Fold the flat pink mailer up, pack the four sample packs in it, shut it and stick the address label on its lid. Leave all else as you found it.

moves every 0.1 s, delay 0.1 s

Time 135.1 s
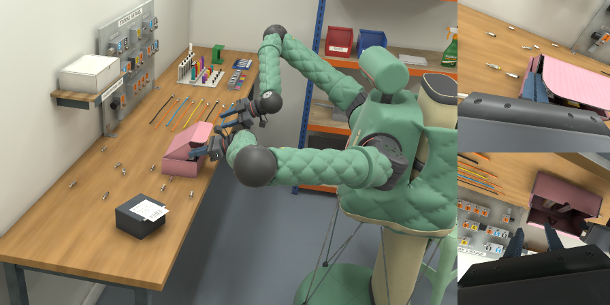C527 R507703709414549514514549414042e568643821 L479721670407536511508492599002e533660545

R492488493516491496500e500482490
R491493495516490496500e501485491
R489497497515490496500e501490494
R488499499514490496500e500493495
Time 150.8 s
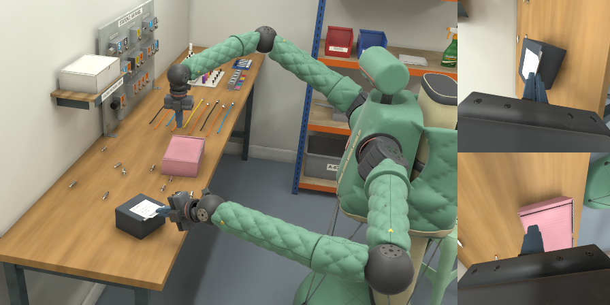C527 R466715715504600500599496489000e554643804 L462723576425543551535590476000e611690482

L507468500
L506467503
L505476519500497499500
L505486538500495499500e478484506
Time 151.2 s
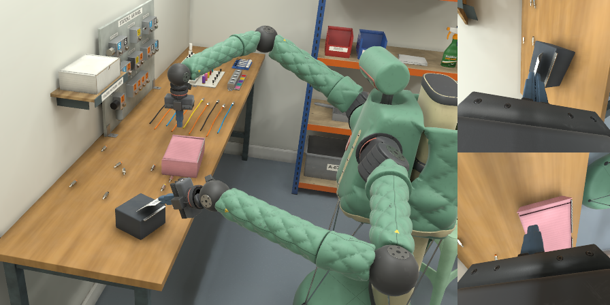C527 R466714715504600500599496489000e554642804 L464710575425543550536590476000e614689482

L506494549500494500500e471481508
L506496552500493501500e464481512
L507499553500492500500e461482513
L507499554500492500500e456480517
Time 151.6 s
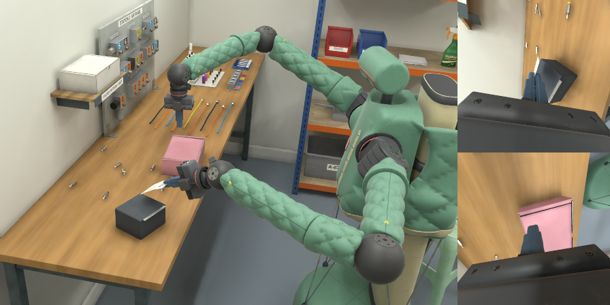C527 R466715715504600500599496489000e554642804 L466706594421544543539590479000e603683485

L506499553500493500500
L506498553500493500500
L507498553500493500500
L507499552500493500500
